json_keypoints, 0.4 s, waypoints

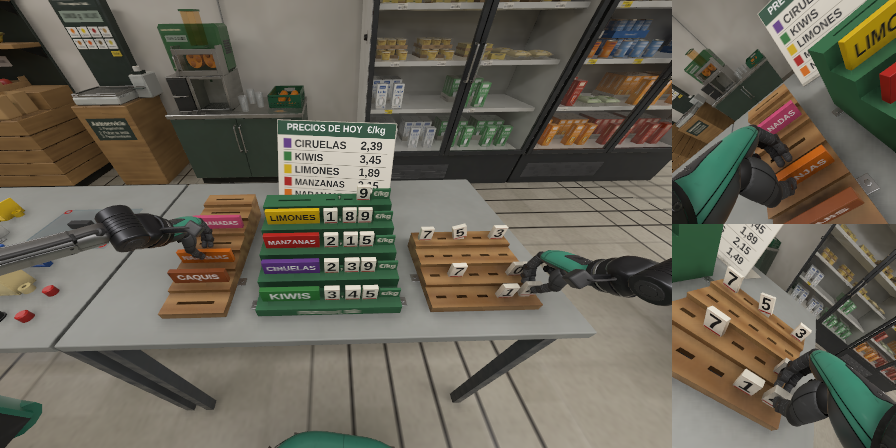R 476 -420 69, 7 2 -100, 99 10 7, 7, tips 15 36 124, 24 58 125, 7 58 125, -10 41 61, -21 40 55. L 484 401 94, 8 0 -100, -99 -13 -8, 21, tips 14 -29 124, 24 -65 125, 7 -65 125, -10 -40 66, -21 -39 60. Base. Head 6 38. Camera 116 9 545, 74 8 -67, 11 -99 -1
{"right": {"points": [467.4, -423.3, 189.1, 462.6, -421.8, 68.4, 489.4, -419.0, 70.4], "thumb": [15.4, 36.0, 124.1], "index": [24.2, 58.1, 125.0], "middle": [6.6, 57.9, 125.3], "ring": [-10.0, 40.5, 60.9], "little": [-20.8, 40.2, 54.9]}, "left": {"points": [474.2, 400.9, 213.5, 463.1, 397.8, 92.2, 504.0, 403.4, 95.4], "thumb": [14.4, -28.7, 124.4], "index": [23.5, -65.2, 125.0], "middle": [6.6, -65.1, 125.3], "ring": [-9.9, -40.3, 65.8], "little": [-21.5, -38.9, 59.6]}, "base": [0.0, 0.0, 0.000], "head": [0.106, 0.662]}

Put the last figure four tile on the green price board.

{"right": {"points": [481.1, -388.6, 231.2, 479.6, -385.7, 110.8, 499.5, -383.9, 112.3], "thumb": [16.8, 52.0, 118.1], "index": [22.8, 51.3, 122.5], "middle": [5.9, 50.1, 121.6], "ring": [-10.0, 41.5, 57.1], "little": [-20.9, 40.1, 52.6]}, "left": {"points": [474.2, 401.0, 213.4, 463.0, 398.0, 92.2, 504.2, 403.5, 95.4], "thumb": [14.5, -28.6, 124.4], "index": [23.5, -65.3, 125.0], "middle": [6.6, -65.2, 125.3], "ring": [-10.0, -40.3, 65.4], "little": [-21.3, -39.0, 59.6]}}
